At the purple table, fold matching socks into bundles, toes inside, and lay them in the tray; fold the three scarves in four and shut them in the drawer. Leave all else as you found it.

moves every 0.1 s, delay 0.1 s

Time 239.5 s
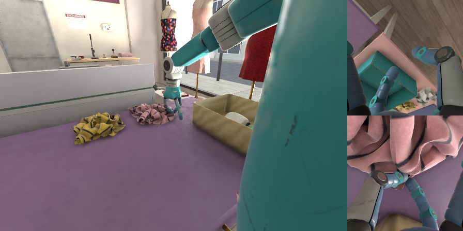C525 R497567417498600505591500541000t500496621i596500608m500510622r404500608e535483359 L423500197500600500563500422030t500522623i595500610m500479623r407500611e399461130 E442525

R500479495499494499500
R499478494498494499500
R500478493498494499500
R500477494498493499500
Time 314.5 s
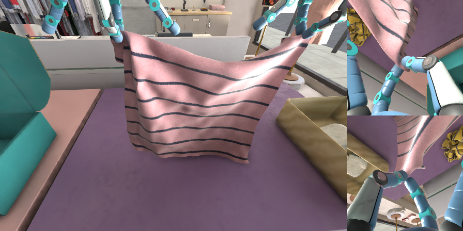C540 R556509328498598519486480597000t500495622i596500608m500509622r404500608e621450284 L476509317498598519510519402000t500503620i590500614m500490622r404500609e407468290 E495540

R494473503504501501500e499495500 L492472505504500500500e493478498
R494473502504501500500e496490501 L492472505504500500500e492472497
R493473502503501500500e495486501 L492473505504500500500e494476496
R493473503503501501500 L492473504503500500500
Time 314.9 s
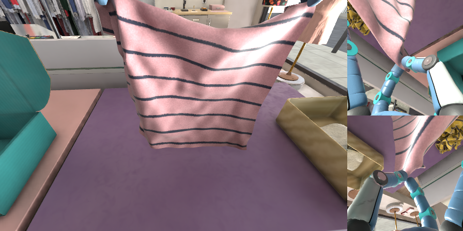C540 R553498330497597525488475596000t500495621i596500608m500509622r404500608e620446284 L472497320498597525509525404000t500503620i590500613m500490622r404500609e404458289 E495540

R494473503504501501500 L492472505503500501500
R494473503504501500500 L493473505504500501500
R494473503504501500500 L493473505504500501500
R493472503504501501500 L492472505503500500500e495479494
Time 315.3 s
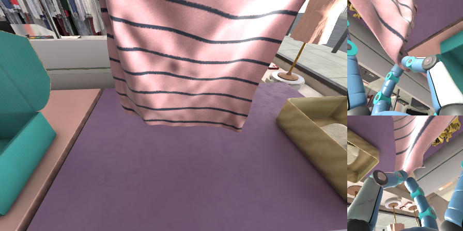C540 R550486332497595530490469595000t500495621i596500608m500509622r404500608e618441285 L469486323497595530509531405000t500503620i590500613m500490622r404500609e402451288 E495540

R494474502503500501500 L493475504503500500500e494475492
R497484501502500500500 L496484502
hold
L500498499
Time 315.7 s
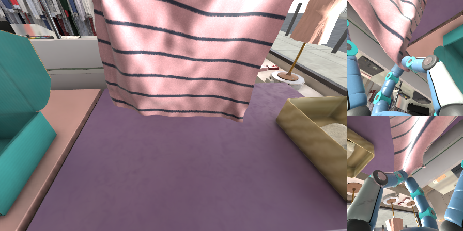C540 R548477333496594534490466593000t500495621i596500608m500509622r404500608e616437285 L467478325496594533509534406000t500503620i591500613m500490622r404500609e401443286 E495540

hold
hold
hold
R500498498
